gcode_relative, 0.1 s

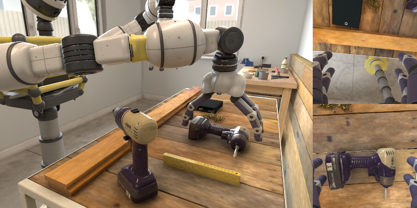R 963 -67 957, 4 13 -99, 98 -18 1, 202, tips 29 -138 220, 29 137 220, -29 137 220, -29 -137 220. L 625 255 1156, 0 0 -100, -5 -100 0, 202, tips 29 117 235, 29 -117 235, -29 -117 235, -29 117 235. Camera 977 -872 1289, -32 90 -30, 94 33 1

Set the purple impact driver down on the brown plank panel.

T1 G91 G1 X-0.2 Y0.5 Z-6.6
T2 G91 G1 X0.0 Y0.1 Z0.0
